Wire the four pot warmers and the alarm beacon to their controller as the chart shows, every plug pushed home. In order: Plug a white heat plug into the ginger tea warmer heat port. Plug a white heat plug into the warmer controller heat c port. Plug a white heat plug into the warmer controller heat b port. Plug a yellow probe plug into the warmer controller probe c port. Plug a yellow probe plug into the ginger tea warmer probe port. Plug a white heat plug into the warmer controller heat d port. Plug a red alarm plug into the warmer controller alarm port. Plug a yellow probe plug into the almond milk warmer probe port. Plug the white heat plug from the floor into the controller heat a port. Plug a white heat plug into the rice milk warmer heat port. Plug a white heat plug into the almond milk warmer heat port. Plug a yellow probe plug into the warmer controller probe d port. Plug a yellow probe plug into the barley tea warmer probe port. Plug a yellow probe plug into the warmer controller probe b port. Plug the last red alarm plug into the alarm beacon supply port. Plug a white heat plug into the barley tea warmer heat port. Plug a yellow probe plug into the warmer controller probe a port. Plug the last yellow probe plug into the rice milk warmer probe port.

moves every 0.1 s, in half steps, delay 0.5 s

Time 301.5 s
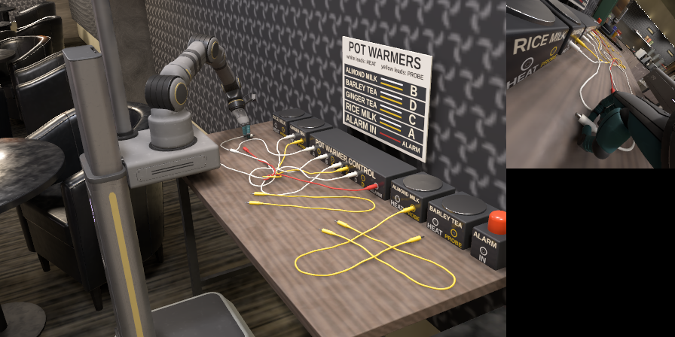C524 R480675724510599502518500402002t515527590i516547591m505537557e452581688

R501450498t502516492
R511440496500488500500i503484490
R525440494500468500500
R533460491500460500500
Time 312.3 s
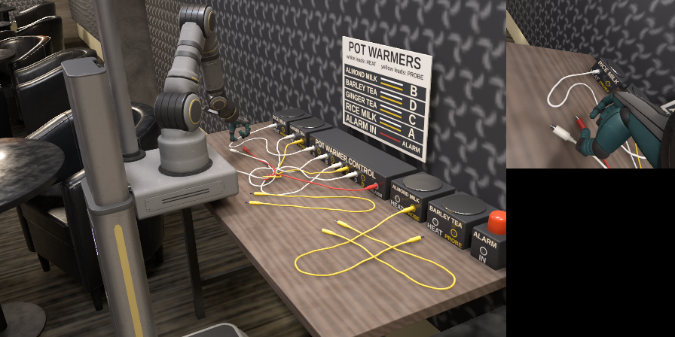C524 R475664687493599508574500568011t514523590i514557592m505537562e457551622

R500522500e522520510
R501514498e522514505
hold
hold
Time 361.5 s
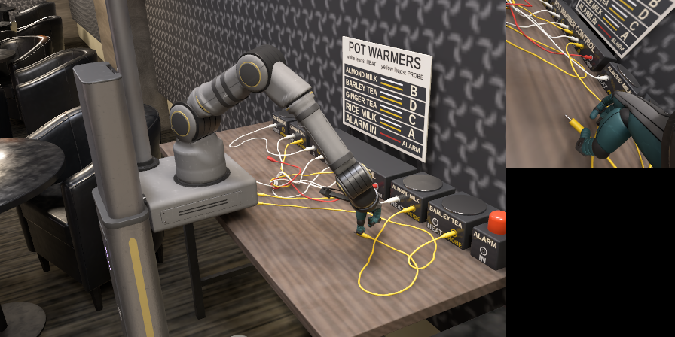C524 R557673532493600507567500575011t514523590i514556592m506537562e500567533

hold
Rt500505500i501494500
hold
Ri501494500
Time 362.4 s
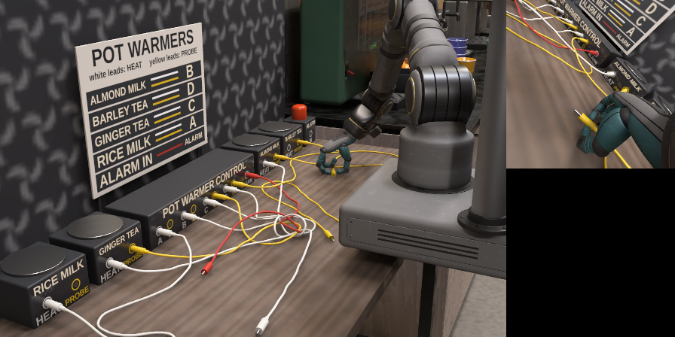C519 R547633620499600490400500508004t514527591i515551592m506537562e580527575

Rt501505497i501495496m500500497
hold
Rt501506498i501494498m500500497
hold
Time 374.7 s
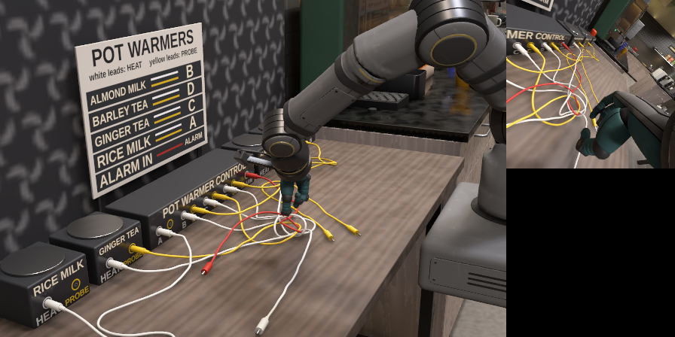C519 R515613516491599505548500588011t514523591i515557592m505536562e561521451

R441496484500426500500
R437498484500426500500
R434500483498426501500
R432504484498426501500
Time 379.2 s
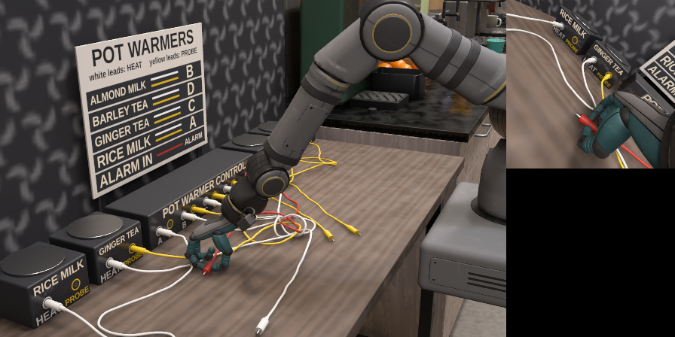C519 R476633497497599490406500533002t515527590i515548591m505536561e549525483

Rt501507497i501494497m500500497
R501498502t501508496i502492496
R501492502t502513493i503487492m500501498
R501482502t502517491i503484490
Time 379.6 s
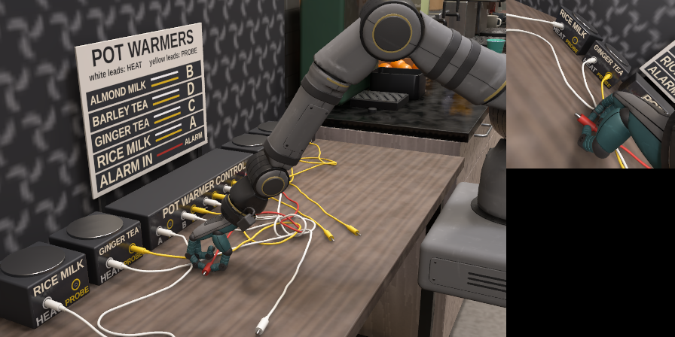C519 R476633497497599490406500533002t515527590i515547591m506536557e549525483

R504466503500504500500m500501499
R509452504500510500500m500501499
R520448507500530500500
R526452511500550500500
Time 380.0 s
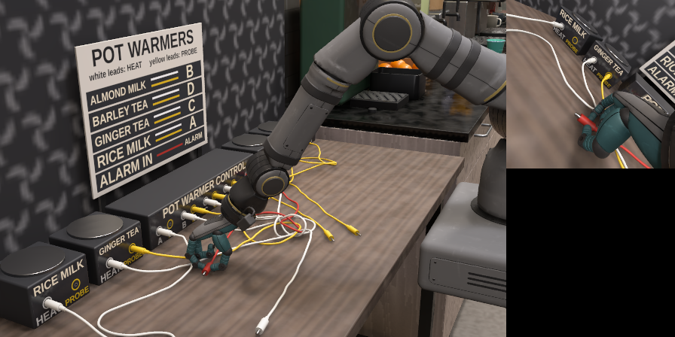C519 R476633497497599490406500533001t515528590i516547591m506537554e549525483

R529458512500562500500
R530462513500566500500
R534468516500568500500
R537472518502570499500e521516416
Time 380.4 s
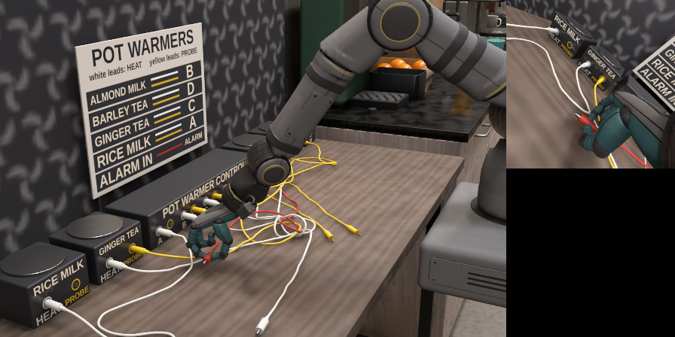C519 R477626498496599490408500540001t514529590i516547592m506538553e553520480

R538476520503570501500e518520429
R540478524503570501500
R543482525502568499500
R547484527502568499500
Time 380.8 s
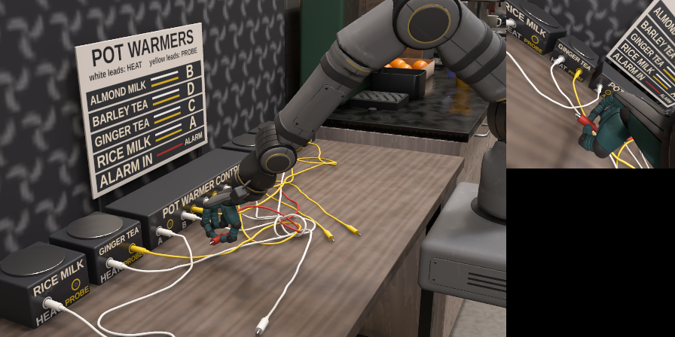C519 R484618501492599492436501577001t514529590i516547592m506538553e558518462

R548486531502568499500
R553490535502568499500
R558492539499568498500
R562492544500566500500
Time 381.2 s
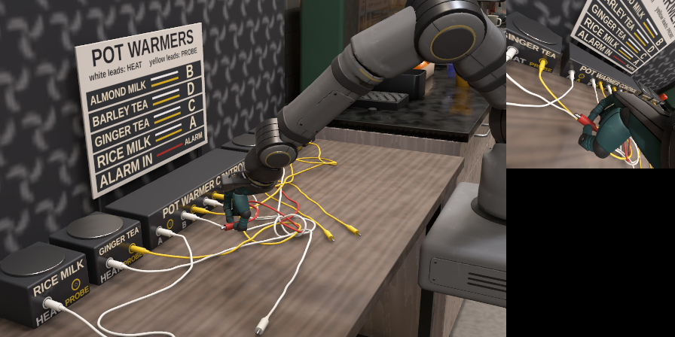C519 R491614505489599497475500597001t514529590i516547592m506538553e561521452

R571494551502566499500
R577498554501562497500
R581502561499558498500
R580504564499550498500
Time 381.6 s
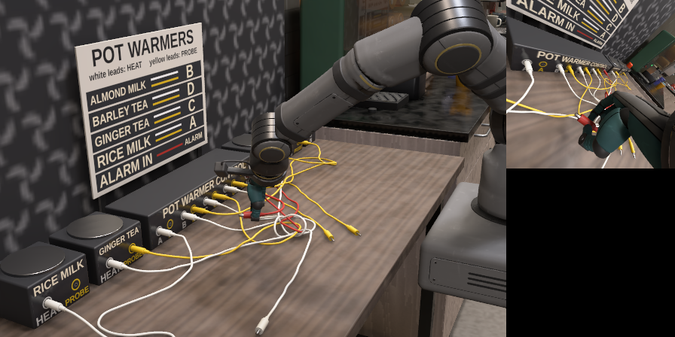C519 R501612511489599502518500598001t514529590i516547592m506538553e561524448

R565504553500536500500
R548504538500522500500
R525504521
hold
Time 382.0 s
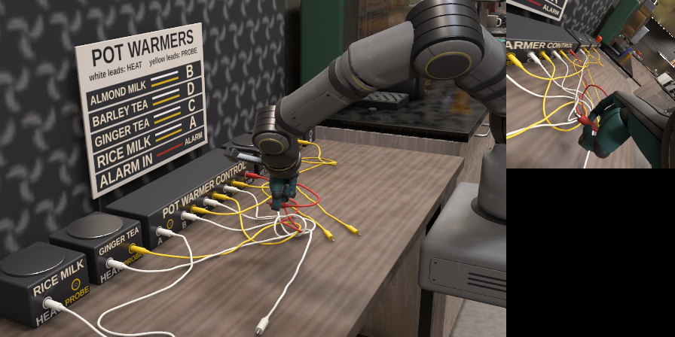C519 R515612521491599506554500584001t514529590i516547592m506538553e558525450

R502500504
hold
hold
B501498500
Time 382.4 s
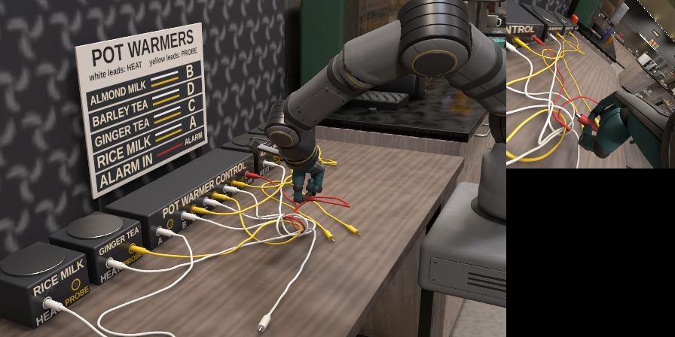C519 R523613528491599507565500576001t514529590i516547592m506538553e557525453

B504491500
B508480500
B512470500
B515461500
B518453500
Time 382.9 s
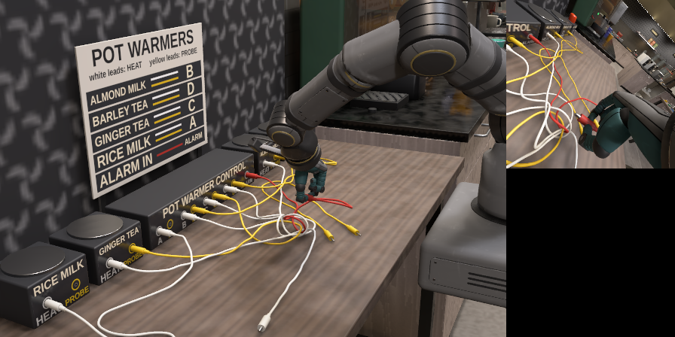C519 R523613528492599507565500576001t514529590i516547592m506538553e557525454

B521447499
B524442499
B525439500
B525437500
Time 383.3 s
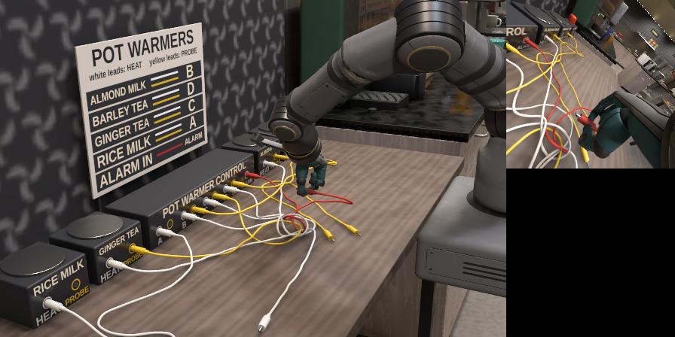C519 R525613543492599507565500576001t514529590i516547592m506538553e558525467

B524438500
B524441500
B522446499
B519451499
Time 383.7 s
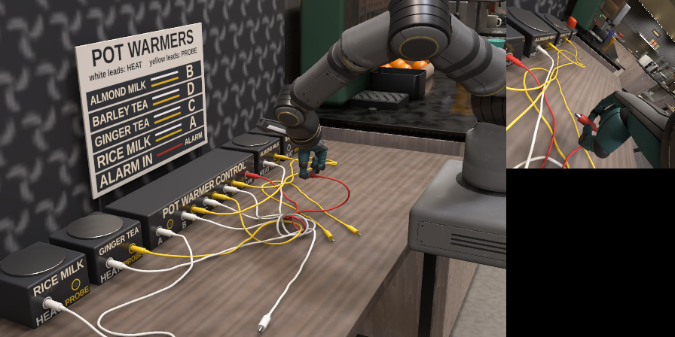C519 R528613571492599507565500576001t514529590i516547592m506538553e561525493

B516459500
B513468500
B509477500
B505487500
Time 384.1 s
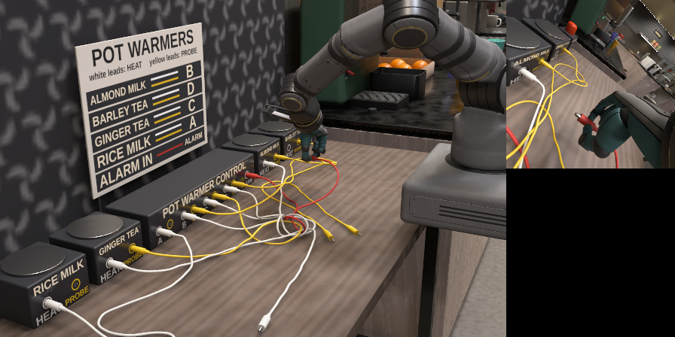C519 R531613595492599507565500576001t514529590i516547592m506538553e564525520

hold
hold
hold
hold
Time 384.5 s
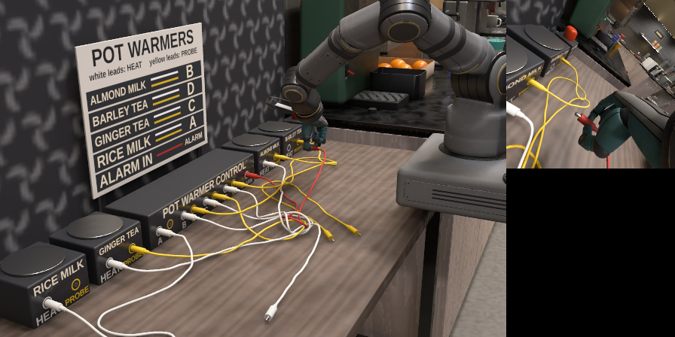C519 R533613610492599507565500576001t514529590i516547592m506538553e566525535

hold
hold
hold
hold
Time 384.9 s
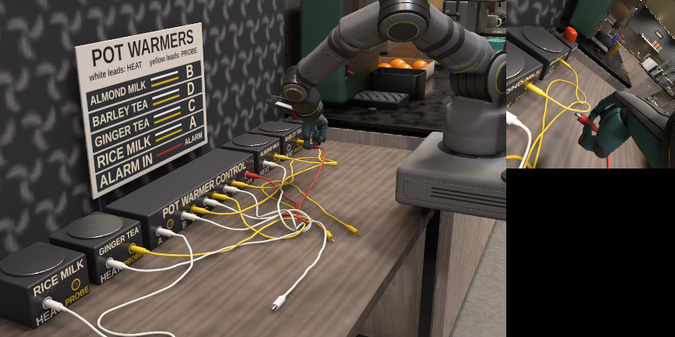C519 R533613611492599507565500576001t514529590i516547592m506538553e566525537

hold
R509500516500506500500
R518500533500514500500
R531502553500526500500
R540504565500536500500
R545504569500544500500
R544504567500548500500
R543504566500548500500
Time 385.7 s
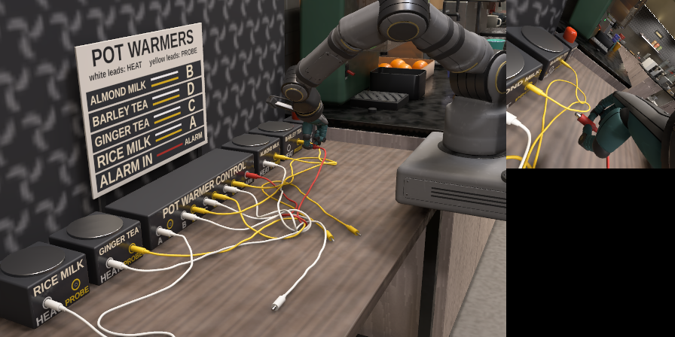C519 R534613612492599507567500574001t514529590i516547592m506538553e565525538

R543506563500550500500
R545508562500550500500
R548508563500548500500
R550508562498544501500
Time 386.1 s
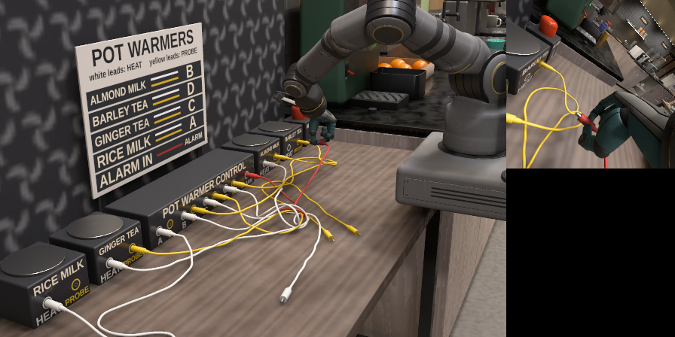C519 R542614625494599509585500553001t515529590i516547592m506538553e560529547

R550508559498538501500
R542508548500526500500
R529506532500516500500
R514502517
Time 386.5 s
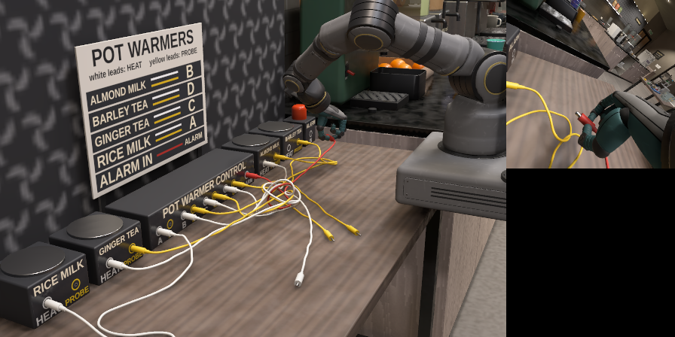C519 R549615635497599511596500527001t515529590i516547592m506538553e555534559

R507500508
hold
hold
hold
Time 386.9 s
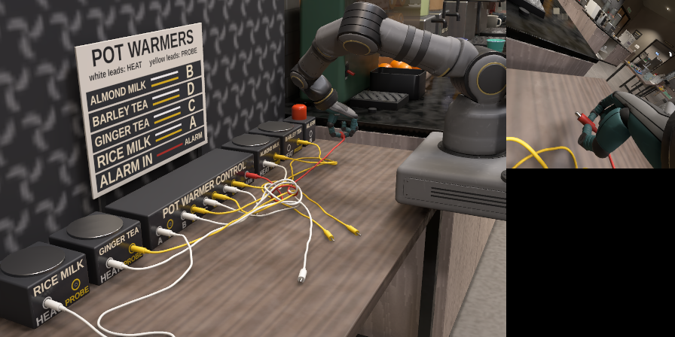C519 R558617646499599510600500504001t515529590i516547592m506538553e554537569

hold
hold
hold
hold
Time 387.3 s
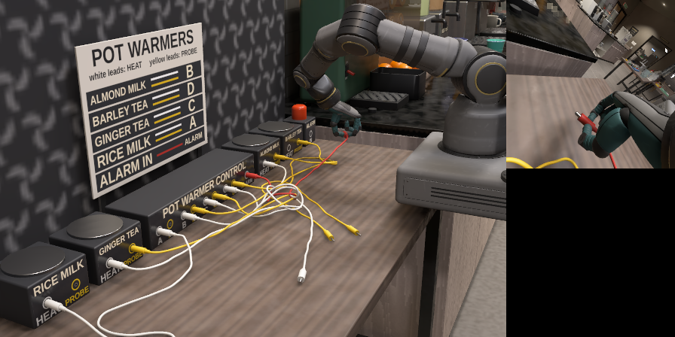C519 R559617646499599510600500503001t515529590i516547592m506538553e554537570

hold
hold
hold
hold
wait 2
